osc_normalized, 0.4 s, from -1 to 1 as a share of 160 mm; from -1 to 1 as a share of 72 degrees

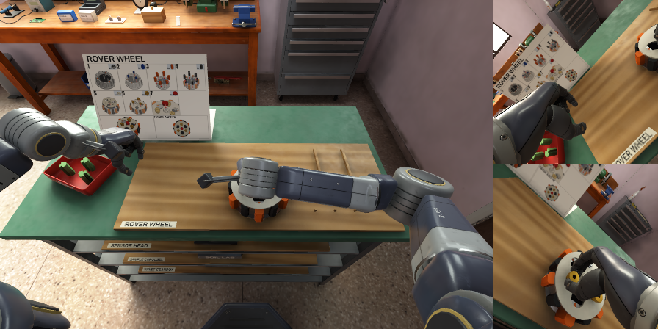R 450 4 95, 0 0 -100, 100 8 0, 16, tips 23 33 123, 22 65 124, 5 62 124, -10 42 56, -22 41 51. L 474 295 174, 0 0 -100, -96 26 0, 23, tips 15 -20 125, 15 -73 126, 7 -44 74, -10 -40 66, -21 -39 60. Base. Head 0 52. Camera 108 1 638, 61 0 -79, 0 -100 0

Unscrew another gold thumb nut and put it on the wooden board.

[0.002, 0.006, 0.001, 0.000, -0.003, 0.112, 0.96, -0.026, -0.002, -0.003, 0.000, 0.000, 0.000, 0.007, -0.002, -0.001, 0.000, 0.000, 0.000, 0.000, 0.000, 0.000, 0.000, 0.000, 0.000, 0.000, 0.000, 0.000, 0.52, 0.000, 0.000, 0.000, 0.000, 0.000, 0.000, 0.000, 0.000, 0.000, 0.000, 0.000, 0.000, 0.000, 0.000, 0.000, 0.000, 0.000, 0.000, 0.000, 0.000]
